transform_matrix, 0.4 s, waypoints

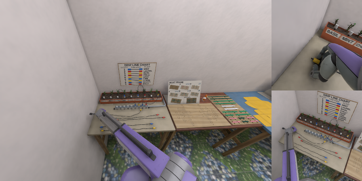R 734 417 -3, 6 31 -95, 98 -18 0, 9, tips 18 28 104, 18 68 105, 6 36 86, -9 31 78, -18 32 70. Base. Camera 39 153 893, 74 -17 -64, -23 -97 0
matrix: 0.169 0.984 0.055 0.734 0.934 -0.178 0.309 0.417 0.314 0.000 -0.949 -0.003; gripper: 0.009; thumb: 0.018 0.028 0.104; index: 0.018 0.068 0.105; middle: 0.006 0.036 0.086; ring: -0.009 0.031 0.078; little: -0.018 0.032 0.070
base: 0.000 0.000 0.000

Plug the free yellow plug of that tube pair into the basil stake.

matrix: 0.194 0.977 0.083 0.733 0.887 -0.211 0.411 0.419 0.419 -0.006 -0.908 -0.008; gripper: 0.006; thumb: 0.018 0.031 0.104; index: 0.018 0.065 0.105; middle: 0.006 0.036 0.087; ring: -0.009 0.031 0.077
